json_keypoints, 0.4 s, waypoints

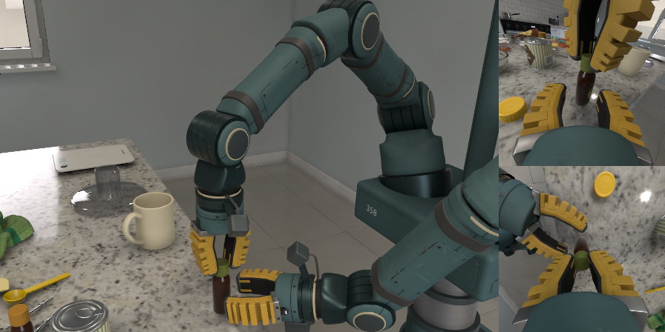R 631 66 107, 0 0 -100, 100 7 0, 17. L 609 89 53, 76 -63 -15, -64 -77 0, 46. Camera 851 638 500, -40 -84 -36, -91 42 1
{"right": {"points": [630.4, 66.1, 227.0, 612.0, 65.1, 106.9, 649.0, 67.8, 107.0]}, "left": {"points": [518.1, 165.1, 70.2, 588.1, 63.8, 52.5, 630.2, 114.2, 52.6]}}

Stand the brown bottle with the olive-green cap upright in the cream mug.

{"right": {"points": [638.5, -1.7, 273.3, 625.5, -2.3, 153.3, 651.7, -0.4, 153.3]}, "left": {"points": [469.4, 206.5, 90.3, 539.7, 105.5, 72.8, 581.3, 155.1, 73.0]}}
